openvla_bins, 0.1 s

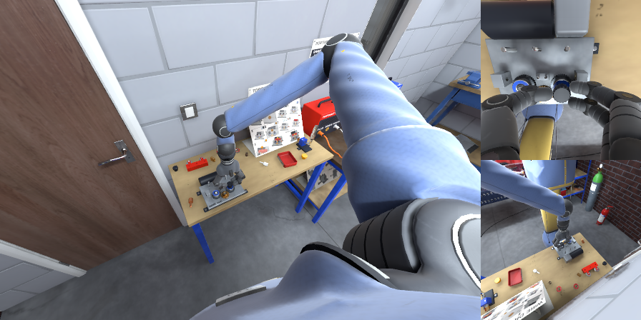R -57 128 904, 1 69 72, 91 -30 28, 25, tips 0 -25 159, 15 23 160, -15 23 160. Base. Camera 814, 0 -69 -72

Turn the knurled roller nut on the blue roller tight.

128 128 128 128 124 124 32 128 127 128 128 126 128 128 126 128 128 128 128
